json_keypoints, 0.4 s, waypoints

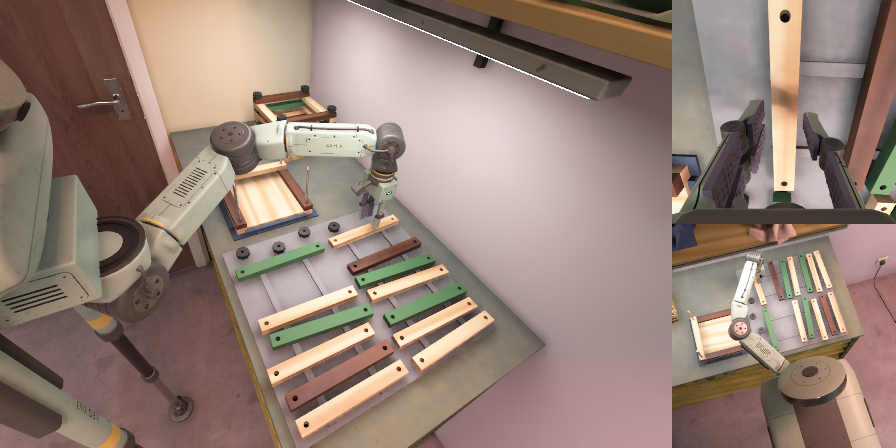R 825 48 76, -1 0 -100, 3 -100 0, 38. Base. Camera 357 -448 674, 41 59 -69, 87 -49 10
{"arm": {"points": [825.7, 47.7, 195.7, 824.3, 76.6, 75.7, 825.9, 18.8, 75.7]}, "base": [0.0, 0.0, 0.000]}

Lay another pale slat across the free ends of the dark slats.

{"arm": {"points": [825.9, 47.3, 152.4, 824.7, 76.0, 32.3, 826.3, 18.3, 32.4]}, "base": [-0.1, -0.1, 0.000]}
